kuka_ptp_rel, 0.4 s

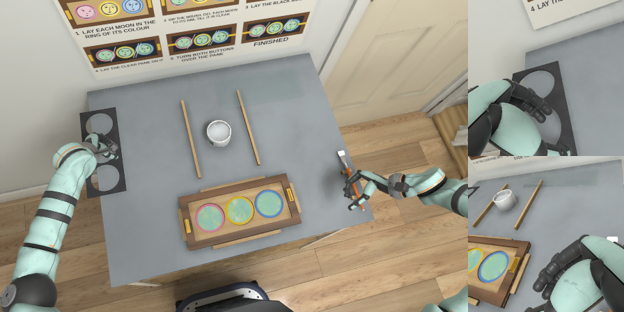R joints 83 99 -125 102 -7 41 135, 369 -365 111, -25 80 -54, 92 3 -39, 20, tips 12 0 105, 17 33 95, 5 33 92. L joints 55 36 -41 61 65 -63 73, 658 216 43, -1 -40 -92, -93 -34 16, 40, tips 13 -14 105, 17 -67 105, 4 -66 105. Torso joints 268. Base. Camera 227 26 980, 33 -14 -93, -24 -97 6

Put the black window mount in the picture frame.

R: GRIP(20.6)
L: PTP_REL {A1 -1.67, A2 0.77, A3 3.99, A4 -1.27, A5 4.18, A6 -0.63, A7 8.35}
L: GRIP(39.8)
L: SET_thumb({thumb_x 0.0, thumb_y -0.2, thumb_z 0.0})
L: SET_index({index_x 0.9, index_y 1.0, index_z 0.0})
L: SET_middle({middle_x 0.0, middle_y -0.3, middle_z -0.2})
